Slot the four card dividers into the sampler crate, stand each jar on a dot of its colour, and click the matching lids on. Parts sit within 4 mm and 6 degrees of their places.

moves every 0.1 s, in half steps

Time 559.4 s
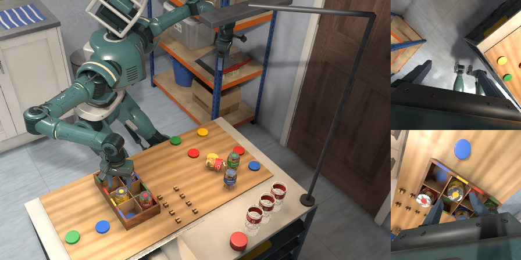C542 R435789491501600500401501516062e363731516 L538761669500600500468500405110e501718733

hold
hold
B502502502
B507508506
B514516512
B520524518
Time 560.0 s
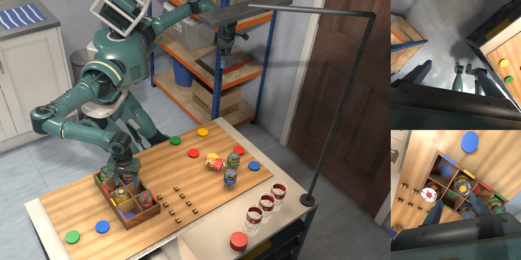C542 R443789494501600500401501513062e369731518 L542761674500600500471500404110e503718736

B524529523
B527532526
B527532525
B526531524
B522526520
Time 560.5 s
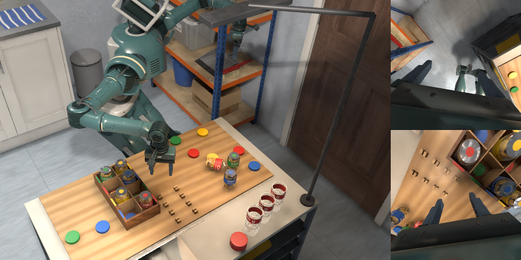C542 R475789510501600500400501504062e398731526 L557761698500600500479500402110e512718756

B516519515
B509510509
R497500499500500500500
hold
hold
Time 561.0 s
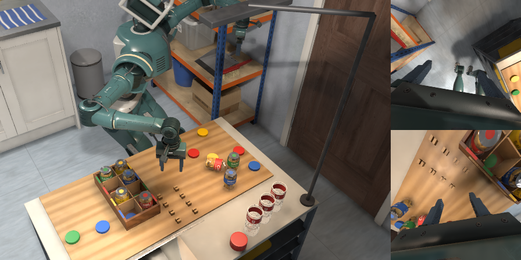C542 R482789514500600500400500502062e408731529 L560761704500600500482500402110e515718762

hold
hold
hold
R505484502500502500500
R518472508500508500510
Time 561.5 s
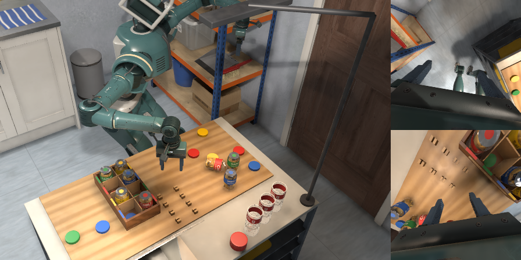C542 R482787514500600500400500504062e408731529 L560761704500600500482500402110e515718762

R553476523500520500500
R585490535501534502500
R607500544501542502500
R613504548500544500500
R616502550499546498500
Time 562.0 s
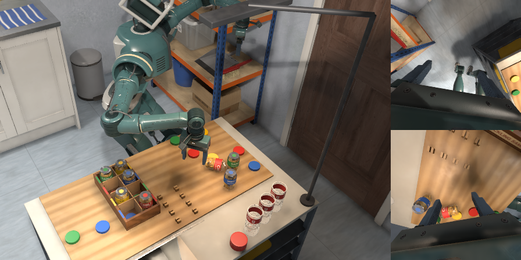C542 R507785525500600500406500535072e429738524 L560761704500600500482500402110e515718762

R616500550501546497500
R618502549502546499500e621524512
R618502549500546500500
R613502548500546500500
R605504545499542498500
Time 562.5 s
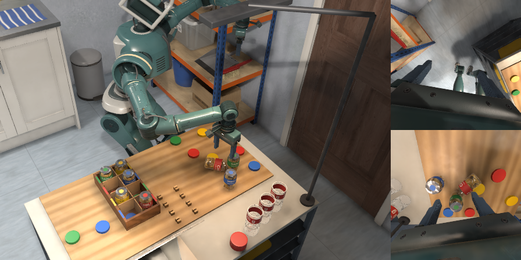C542 R537786538499600500429499571072e461745529 L560761704500600500482500402110e515718762

R588510536499534498500
R563518526499526498500
R535524515500514500500
R515524505500506500500
R502514499
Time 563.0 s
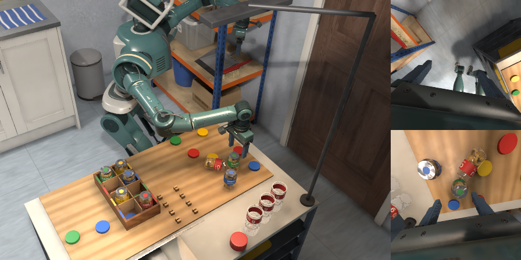C542 R549791543499600500441500581072e475747535 L560761704500600500482500402110e515718762

R499506498
hold
hold
R494506506500510500500
R487514511500520500500
R487532511500518500500
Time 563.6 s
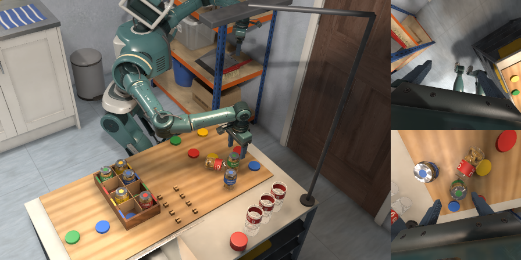C542 R547792544500600500447500585072e474748535 L560761704500600500482500402110e515718762

R493548509500512500500
R497548503500506500500
R500536500
R500526500
R500520500500500500477
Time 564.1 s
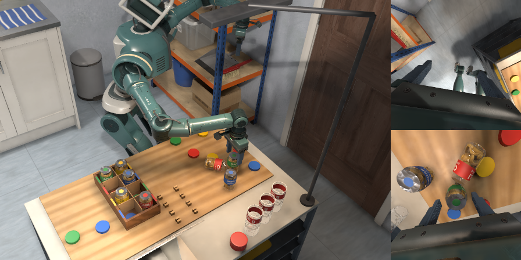C542 R546803545500600500452500588072e472752534 L560761704500600500482500402110e515718762

R500512500
hold
hold
hold
hold
R500496500
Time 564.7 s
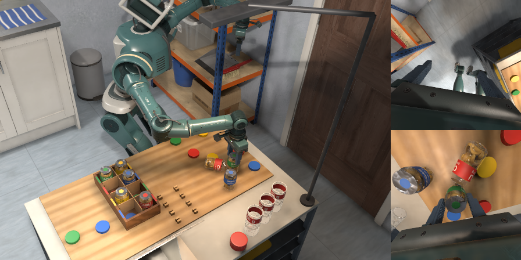C542 R546804545500600500452500588051e472753535 L560761704500600500482500402110e515718762

R500480500
R500458500
R500430500
R497406499
R483396493500496500500
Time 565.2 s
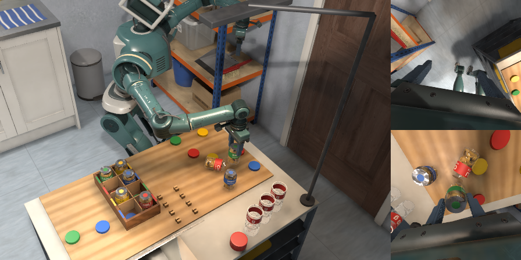C542 R546788545500600500452500588051e473748534 L560761704500600500482500402110e515718762

R463400486500490500500
R429438468500482500500
R401476455500474500500
R385496448500470500500
R384498448500468500500
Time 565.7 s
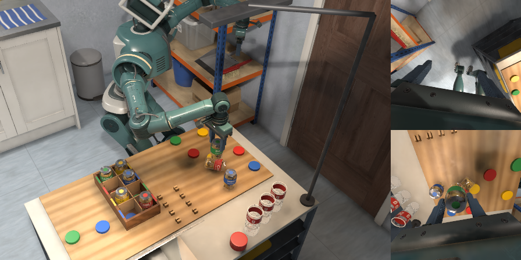C542 R523776535501600500435501576051e455742526 L560761704500600500482500402110e515718762

R382498449501468502500
R381498447501468502500
R383496447500468500500
R384496448498468501500
R382496449499468503500e383472523
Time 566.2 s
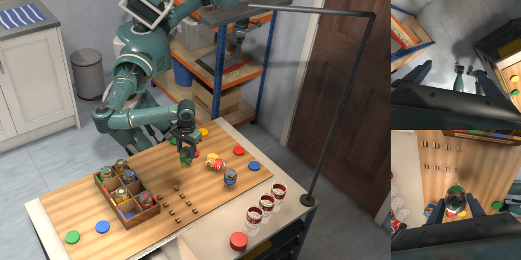C542 R493775521501600499416501554051e422735525 L560761704500600500482500402110e515718762

R381498447501468502500
R381498447501468502500
R384496448501468502500
R386494450500468500500
R393498451500470500500
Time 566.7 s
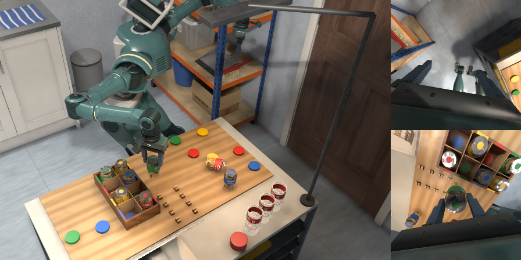C542 R462774507501600500404501528051e395729536 L560761704500600500482500402110e515718762

R407502459498474501500e446496539
R429506468498480501500e463502528
R460514483
R482520492501496502500
R497516499
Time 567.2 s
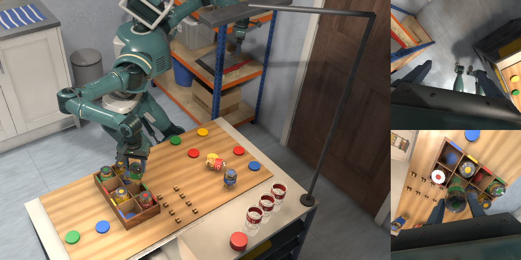C542 R449777501500600500401500516051e386729542 L560761704500600500482500402110e515718762

R500508500
hold
R500500500
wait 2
R499516498
R497534497
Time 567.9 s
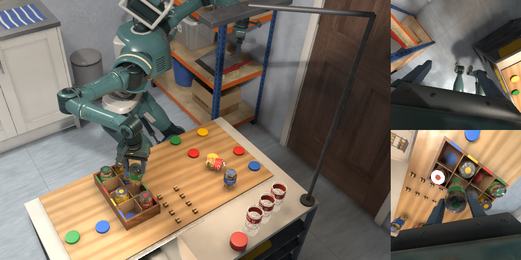C542 R449779501500600500401500516051e386729542 L560761704500600500482500402110e515718762

R495554498
R497568499
R500572500e501512497
R502566499
R502550499
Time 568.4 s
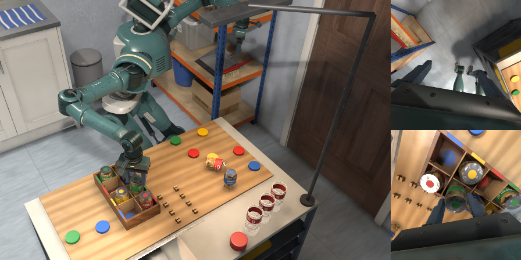C542 R448796501500600500401500516051e386731542 L560761704500600500482500402110e515718762

R500536500
R500524500
R500516500
hold
hold
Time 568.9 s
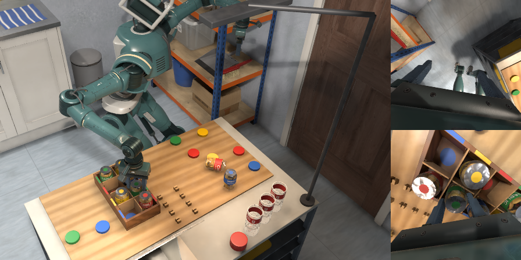C542 R448802501500600500401500516051e387731541 L560761704500600500482500402110e515718762

hold
R501502502500500500511
hold
hold
hold
R500490500
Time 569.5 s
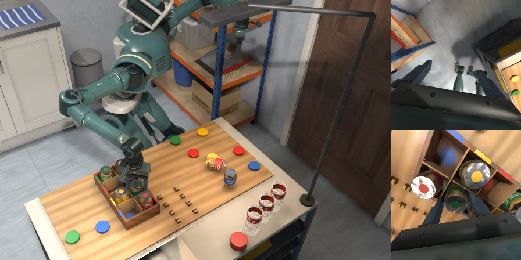C542 R448802501500600500401500516062e387731541 L560761704500600500482500402110e515718762

R500472500
R516456503500500500510
R542446510e518504485
R576456517e540508469
R602474525e561510457
